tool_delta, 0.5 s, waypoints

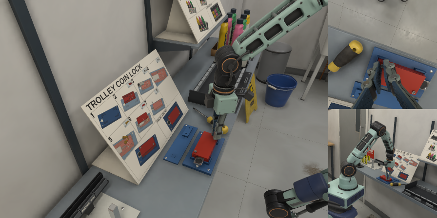R 169 559 578, -1 100 -1, 14 -1 -99, 7. Camera 615, -2 61 79, 100 3 0

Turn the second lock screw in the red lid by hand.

R500500500500500499515
